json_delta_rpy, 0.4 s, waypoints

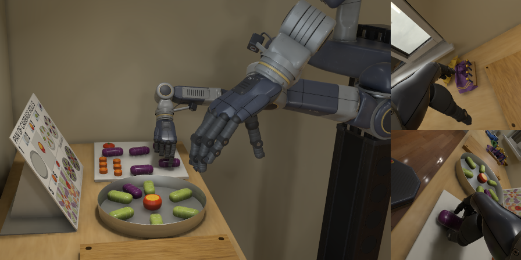R 354 -413 36, 0 0 -100, 27 96 0, 25, tips 15 19 124, 15 75 125, 6 44 74, -10 40 66, -22 39 60. L 580 379 387, 0 0 -100, -100 0 0, 96, tips 15 12 123, 21 -106 124, 4 -106 125, -13 -107 122, -28 -104 102. Base. Camera 945 1009 675, -41 -85 -32, -91 42 5

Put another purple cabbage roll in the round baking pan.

{"right": {"position": {"x": 0.2, "y": 0.2, "z": -5.8}, "rotation": {"roll": 0.0, "pitch": -0.1, "yaw": 0.0}, "grip": 0.27, "thumb": {"thumb_x": 0.2, "thumb_y": 0.6, "thumb_z": 0.0}, "index": {"index_x": 0.0, "index_y": -0.1, "index_z": 0.0}, "middle": {"middle_x": 0.0, "middle_y": 0.1, "middle_z": 0.2}, "ring": {"ring_x": 0.0, "ring_y": 0.0, "ring_z": 0.2}, "little": {"little_x": 0.4, "little_y": 0.1, "little_z": -0.5}}}
